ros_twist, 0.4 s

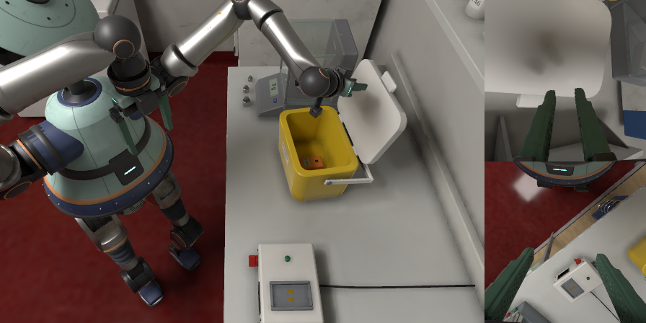R 283 26 484, 0 0 -100, 0 100 0, 80. L 452 577 378, 10 86 -50, -99 5 -10, 24. Camera 747 -179 1030, -42 42 -80, 72 70 0

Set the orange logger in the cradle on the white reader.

right_twist: {linear: {x: 0.000, y: 0.000, z: 0.000}, angular: {x: 0.00, y: 0.00, z: 0.00}}
right_gripper: {position: 0.080}
left_twist: {linear: {x: -0.021, y: -0.008, z: -0.076}, angular: {x: -0.43, y: -0.81, z: 0.60}}
left_gripper: {position: 0.024}
